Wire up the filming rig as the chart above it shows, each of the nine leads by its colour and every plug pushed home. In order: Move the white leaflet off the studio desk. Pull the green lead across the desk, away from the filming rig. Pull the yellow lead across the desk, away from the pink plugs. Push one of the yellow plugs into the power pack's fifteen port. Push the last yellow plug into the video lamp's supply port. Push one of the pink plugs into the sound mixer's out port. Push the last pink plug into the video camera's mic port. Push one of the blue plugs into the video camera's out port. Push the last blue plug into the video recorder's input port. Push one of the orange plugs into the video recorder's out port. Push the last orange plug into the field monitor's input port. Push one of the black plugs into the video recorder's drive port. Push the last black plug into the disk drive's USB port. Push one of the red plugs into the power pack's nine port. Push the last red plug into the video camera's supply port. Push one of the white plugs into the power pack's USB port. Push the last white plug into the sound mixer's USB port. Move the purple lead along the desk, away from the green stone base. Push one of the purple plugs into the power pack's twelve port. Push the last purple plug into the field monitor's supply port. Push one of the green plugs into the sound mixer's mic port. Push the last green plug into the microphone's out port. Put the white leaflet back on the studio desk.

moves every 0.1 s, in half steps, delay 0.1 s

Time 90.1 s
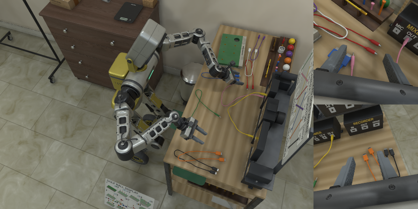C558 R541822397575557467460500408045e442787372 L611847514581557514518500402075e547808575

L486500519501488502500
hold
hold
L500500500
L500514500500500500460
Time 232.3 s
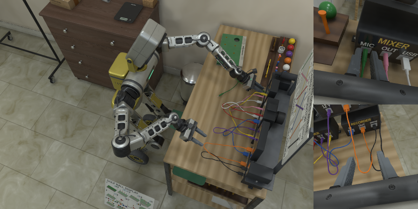C558 R540822395575557467460500408045e440779373 L646857493580549466461500408018e552797554

L491492504
L474478510
L461470516499506496540
L454474514495518493540
L450482509491534488540
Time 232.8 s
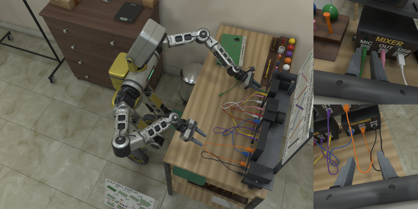C558 R540822395575557467460500408045e440779373 L641853495580548464459500409018e551794561

L443488503487548484526
L438492501486558482500
L435490504485562484500
L435490509489564489500
L433492510493566492500
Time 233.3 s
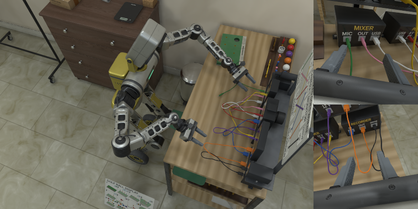C558 R540822395575557467460500408045e440779373 L625849496561532427424499436075e542808584

L433498505497566497500
L433504505503566501500
L432502503512566502500e521482472
L434500502520564501500
L436498502525562499500
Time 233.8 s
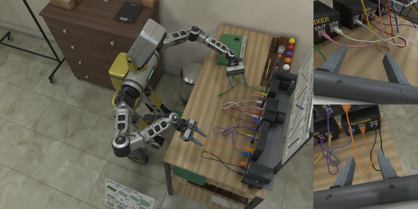C558 R540822395575557467460500408045e440779373 L607848498509532406400501491075e541812585

L438500501531560496500
L441498502533556491500
L443498503534554489500
L449498503530546488500
L464498501522534489500
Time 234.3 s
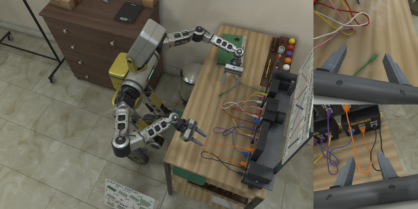C558 R540822395575557467460500408045e440779373 L590848499464557426410501544075e548804575

L479500502514522492500
L492500501
hold
hold
hold
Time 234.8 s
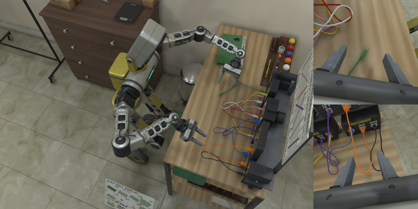C558 R540822395575557467460500408045e440779373 L585848499456567440419500559075e549800571

L490524487500516500460
L482552477500528500460
L481566475501528502466
L486564482500522500500
L492552490
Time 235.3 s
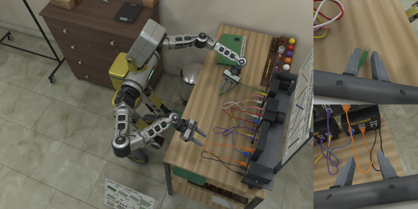C558 R540822395575557467460500408045e440779373 L582858495446567449431500573023e551805562

L499536496
L500518500500500500500
hold
L500500500
L500500500500500500477
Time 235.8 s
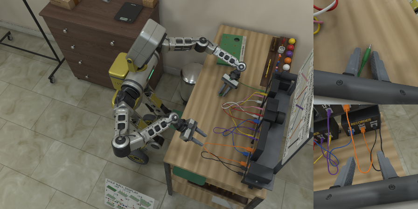C558 R540822395575557467460500408045e440779373 L581865494445567451433500575023e551810557

hold
hold
hold
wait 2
L506476504e503480501
L513452510502498499500
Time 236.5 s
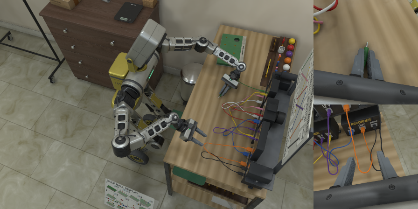C558 R540822395575557467460500408045e440779373 L581865494445567451434500575008e551810557

L522444511505486496500
L530450505508474493500
L539458502512458491500
L545466499515446490500
L549468500515440490500
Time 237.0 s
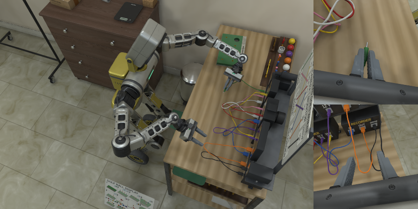C558 R540822395575557467460500408045e440779373 L588852496458572445420499560008e551800564

L550468502516440491500
L550468502513438495500
L552468501510438498500
L553466503506438500500e494460507
L553466503504436499500
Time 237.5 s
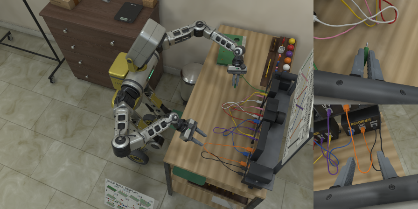C558 R540822395575557467460500408045e440779373 L602843496496582442400500507008e548791573

L553466503499436498500
L553466503495436498500
L551466503492438497500
L549466504489438494500
L550466506487438490500
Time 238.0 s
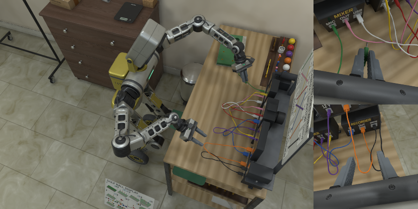C558 R540822395575557467460500408045e440779373 L616834497531580449414501449008e546781574

L550466506486440486500e496466484
L547470505488442485500e499478481
L542474503490448485500e506492476
L542484496493464488500e511510474
L539500491495480493500
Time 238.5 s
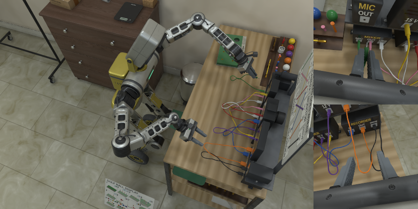C558 R540822395575557467460500408045e440779373 L629826498564569466452501412008e546774569

L541510488
L537512485
L522508491
hold
hold
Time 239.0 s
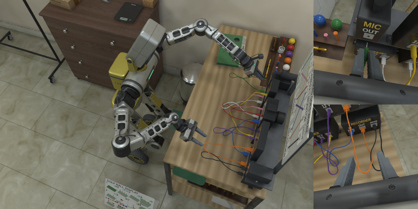C558 R540823395575557467460500408045e440779373 L638827495568567471460500408008e549779561

hold
L500500500
L502500499
L510500494
L519500488
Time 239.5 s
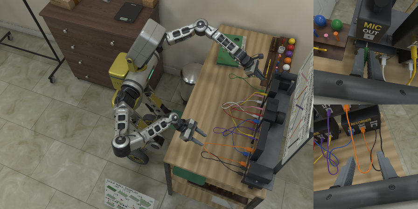C558 R540822395575557467460500408045e440779373 L639827495568567471460500408008e549779561

L520502490
L517500493
L517498493
L516500491
L520500490
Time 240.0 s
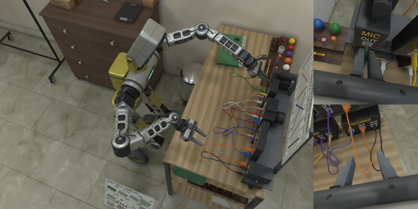C558 R540822395575557467460500408045e440779373 L643827493568567471460500408008e551781555

L520500492
L519500493
L513500495
hold
hold
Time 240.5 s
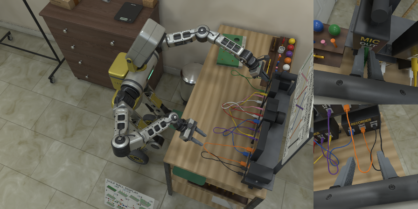C558 R540822395575557467460500408045e440779373 L645827492567568471460500408008e551783552

L504498499
L498498501
hold
L497498499
hold
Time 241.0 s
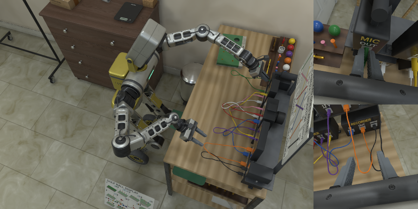C558 R540822395575557467460500408045e440779373 L645827492568567471460500408008e551782553

hold
R523490497499500496540 L498498501500500500510
R549480493497500493540 L500498500
R574468492495500487540 L500500500
R593460491493500483525 L498500501
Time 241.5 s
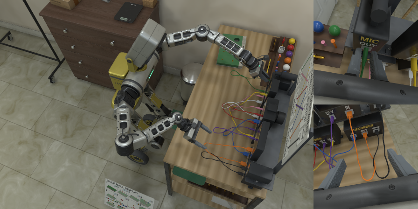C558 R547819394577554466460500408086e444777374 L645827492568567471461500408018e551782553

R601458490491500484500 L481486507
R597458489491498484500e565484524 L464468517499500498540
R574466492494498485500e549488521 L448456525498500494540
R550476495496500489500e534494515 L435454521496500489540
R527488498e517500506 L424456492491500482540
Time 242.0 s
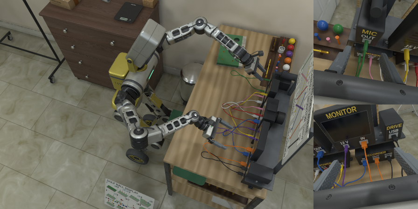C558 R571810392584540464460500408110e461773379 L636820496571564470461501408073e548776562

L417460458489500477522
R499500498 L417466432490500474500
L424468418488500475500e504492477
L440478429490500480500e507494469
L456484449494500485500e507498474
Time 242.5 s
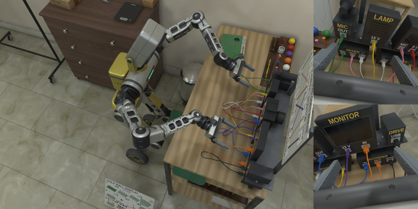C558 R573808391584539463460500408110e463773380 L614810481583544464460500408110e545770568

L477494475497500493500e503500486
hold
L500500500
hold
R497500499502502499460 L500498504500500500460
R484504491513510499460 L502498527501498502460
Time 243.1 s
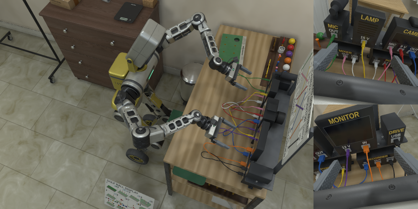C558 R573808391584539463460500408110e463773380 L610808477585539464461500408110e545770564

R467510483523520497468 L503496557502494506460
R450514472535534495500 L503492589501488508475e476494565
R437520467543542496500 L504490613502486510500e466496578
R430522465548544496500 L506490623503484512500e460504585
R428520464548546496500 L506490624503484512500e457512582
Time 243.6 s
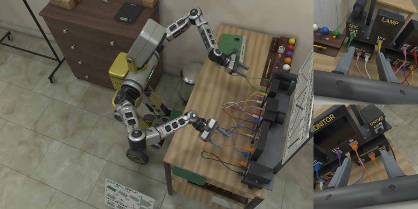C558 R563812386576547455440523423060e458775377 L611807495585544471468499405045e540769578

R428520464547546494500 L505490625504484511500e458528579
R425524463545546495500 L504488623504484511500e458536573
R417526460541546495500 L505490621503484512500
R407526455536546494500 L505490614502484510500
R399528452533544496500 L502492592503488507500
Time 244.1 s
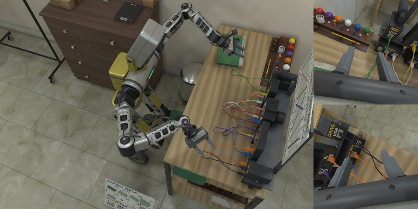C558 R542818375558565450419551472060e444780373 L612804529583554485482499402045e528777599

R394532450530544494500 L502494564502492506500
R392542450526544494500 L503496533501494504500
R392552457522542496500
R397562463520540496500
R400570471517540495500
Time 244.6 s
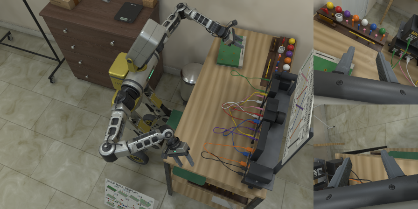C558 R513828363541576449421557521060e420792372 L613802544581557491489500401045e523781605

R402578476514538497500
R403582478513536495500e426544536
R404584480513536495500e424544541
R404584480511536496500e432536544
R404584480509534496500e437530549
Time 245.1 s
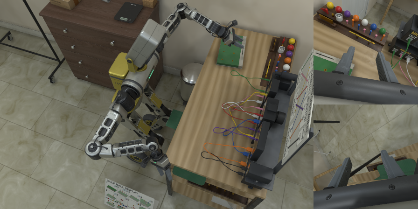C558 R485850356526581448438556555060e399805381 L613802544581557491489500401045e523781605

R406584481509534496500e444526548
R409586489507532497500
R414588495507532495500e463490532
R422592509505532496500e480464510
R431596521506532498500e504458488
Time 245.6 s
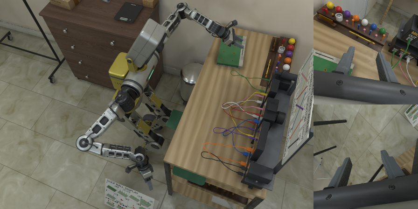C558 R460873352513585448462552576060e384809393 L613802544581557491489500401045e523781605

R440598534505530496500e531462469
R445602546503530497500e554468451
R446602549503530497500e583482437
R448602549503530497500e610498430
R449602550503530497500e626524439
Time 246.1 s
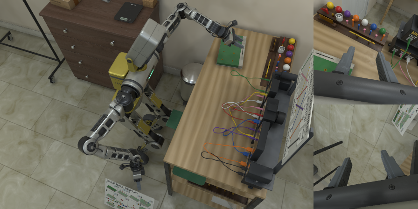C558 R443901361501586449486551585060e395800383 L613802544581557491489500401045e523781605

R453600549500528496500e621552458
R453598549500528496500e594576482
R449604555501528497500e564594503
R448602553501528497500e534600521
R445602552501528497500e520600533
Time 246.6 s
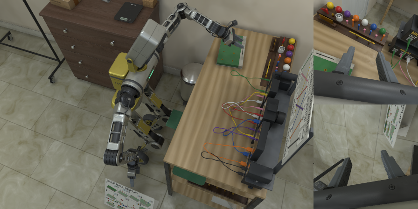C558 R430929374491586450510550586060e423816374 L613802544581557491489500401045e523781605

R445602552499526498500
R449598550499526498500
R459580542499522498500
R469558530500514500500
R483530517500508500500
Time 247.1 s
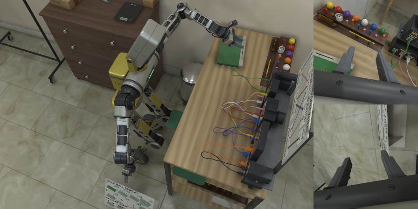C558 R416956388481586453532551580060e428842386 L613802544581557491489500401045e523781605

R496510506
hold
hold
hold
R500504500 L500506500
R500516500e506516498 L500516500e498514501
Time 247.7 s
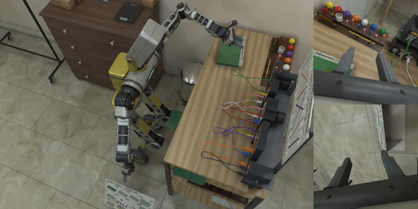C558 R414960390480586453535551579060e428845389 L613802544581557491489500401045e523781605

R500530500e506530498 L500530500e498528501
R500540500e502540499 L500540500e498540501
R498548501e500546504 L500548500e501544502
R500552500e500550506 L500552500e501546502
R500546500e501544502 L500546500e500544500
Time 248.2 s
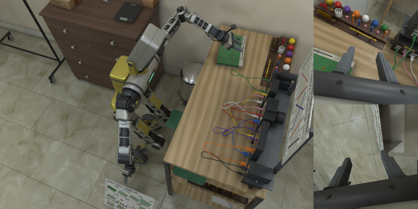C558 R414969390480586453535551579060e429854390 L612811544581558491489500401045e523789605

R500542500e500542500 L500544500e498542501
R500540500e500540500 L500542500e500542500
R502540499e500540500 L500540500e500540500
R500540500e500540500 L500538500e500540500
R500538500e499538498 L500538500e500540500
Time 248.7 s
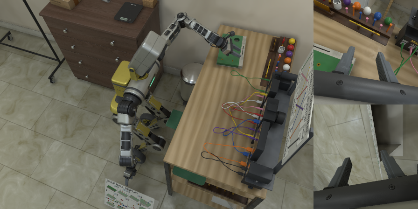C558 R414981390480586453535551579060e429866390 L613824544581557491489500401045e523801605

R500538500e499538498 L500538500e500540500
R502540499e500540500 L500540500e500540500
R500540500e500540500 L500540500e500540500
R500536500e499536496 L500536500e500538500
R500526500e498530490 L500526500e499536498
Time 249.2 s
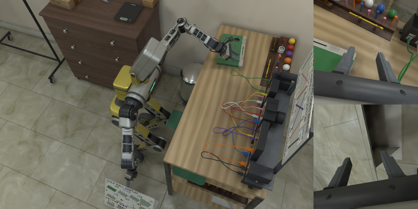C558 R414992390480586453535551579060e429878390 L613835544581557491489500401045e523812605

R499514498 L500514500
hold
L500500500
R501502502
hold
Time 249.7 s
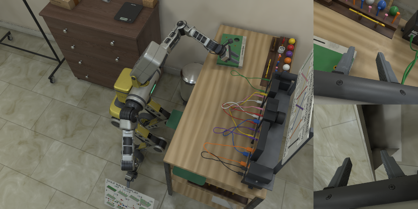C558 R414996390480586453535551579060e429881389 L613838544581557491489500401045e523817605

R500502500500500500485
R498516494
R491540484500500500472
R489552478
R489550477
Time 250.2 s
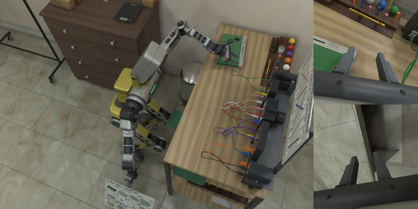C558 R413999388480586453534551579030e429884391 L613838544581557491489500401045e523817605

R491546478
R491542478
R492528486
R498512494
hold
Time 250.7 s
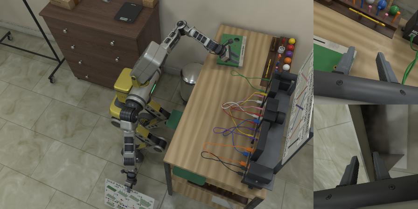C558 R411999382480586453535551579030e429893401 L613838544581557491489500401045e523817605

R500500500500500500470
hold
hold
hold
hold
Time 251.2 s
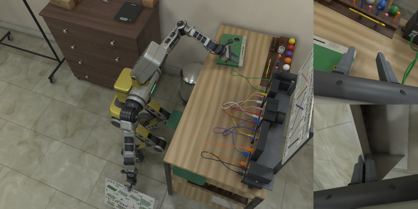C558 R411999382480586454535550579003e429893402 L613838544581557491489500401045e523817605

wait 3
R500500500
R500494500e506494498 L500494500
R500484500e506484498 L500484500e500484500
R499470496e502472499 L500472500e500472500
R499460496e500462500 L500464500e500464500
R499452498e500454494 L500456500e500458500
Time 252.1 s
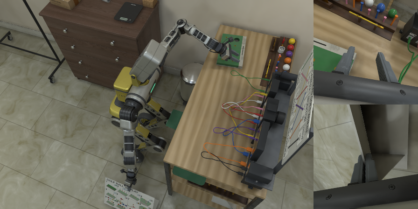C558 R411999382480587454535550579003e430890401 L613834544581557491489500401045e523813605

R500448500e499450487 L500450500e500458500
R500454500e499454492 L500456500e500460500
R500460500e501460497 L500462500e500462500
R500462500e501464502 L500464500e500464500
R500460500e500462500 L500462500e500462500
